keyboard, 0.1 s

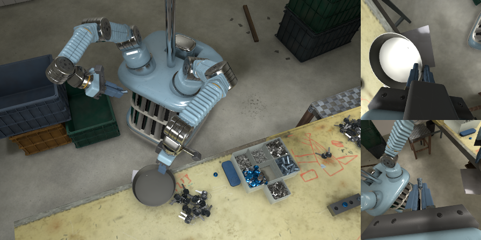R -219 901 680, 73 67 12, 16 -1 -99, 11. L -46 1007 423, -24 96 -15, 44 24 87, 16. Camera 1028, 1 85 53, 100 -1 0

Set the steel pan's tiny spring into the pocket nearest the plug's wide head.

R> x2 L> a5 w2 q4
